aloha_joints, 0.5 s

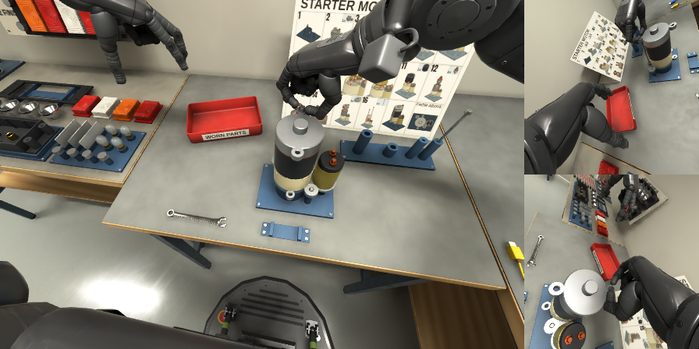R joints 105 35 -73 113 90 -66 19, 440 6 1018, 5 10 -99, 46 88 11, 5, tips 16 32 106, 18 59 108, 6 45 63, -10 41 56, -22 41 51. L joints 105 66 -63 101 111 -86 -14, 458 277 1064, 0 -1 -100, -57 82 -1, 94, tips 15 8 124, 24 -101 125, 6 -102 125, -10 -41 66, -21 -39 59. Torso joints 196. Base. Camera 139 15 1266, 53 12 -84, 17 -98 -2
[1.840, 1.157, -1.103, 1.766, 1.930, -1.495, -0.246, 0.98, 0.015, 0.008, 0.124, 0.024, -0.101, 0.125, 0.006, -0.102, 0.125, -0.010, -0.041, 0.066, -0.021, -0.039, 0.059, 1.834, 0.608, -1.274, 1.965, 1.571, -1.143, 0.335, 0.06, 0.016, 0.032, 0.106, 0.018, 0.059, 0.108, 0.006, 0.045, 0.063, -0.010, 0.041, 0.056, -0.022, 0.041, 0.051, 0.196, 0.000, 0.000, 0.000]

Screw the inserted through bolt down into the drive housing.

[1.840, 1.158, -1.103, 1.767, 1.931, -1.496, -0.246, 0.98, 0.015, 0.008, 0.124, 0.024, -0.101, 0.125, 0.006, -0.102, 0.125, -0.010, -0.041, 0.066, -0.021, -0.040, 0.059, 1.691, 0.368, -1.108, 1.458, 2.123, -1.562, -0.878, 0.07, 0.017, 0.030, 0.107, 0.018, 0.063, 0.108, 0.006, 0.043, 0.071, -0.010, 0.040, 0.062, -0.021, 0.039, 0.056, 0.196, 0.000, 0.000, 0.000]
